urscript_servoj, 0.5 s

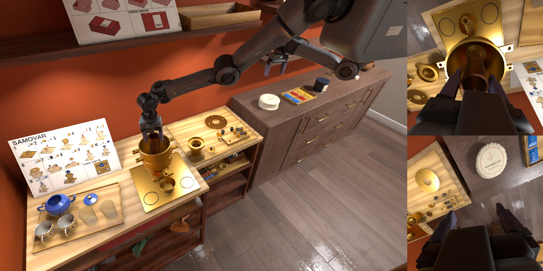R joints 18 -7 -36 87 19 -106 17, 464 1 1172, 0 0 -100, 0 -100 0, 94. L joints 21 33 74 36 36 -70 58, 208 770 1032, 0 0 -100, 20 98 0, 63. Torso joints 783. Base. Camera -566 763 1732, 71 -22 -67, -28 -96 3
servoj([0.3127, -0.1141, -0.6243, 1.5167, 0.3375, -1.8510, 0.3020]) # right
rq_move(0) # right
servoj([0.3706, 0.5684, 1.2865, 0.6369, 0.6209, -1.2152, 1.0194]) # left
rq_move(85) # left
set_torso([0.783])
set_base([0.000, 0.000, 0.0000])

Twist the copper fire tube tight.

servoj([0.5227, 0.6699, 1.4825, 0.4482, 0.8878, -0.9565, 1.7363]) # left
rq_move(83) # left
set_base([0.000, 0.000, 0.0001])
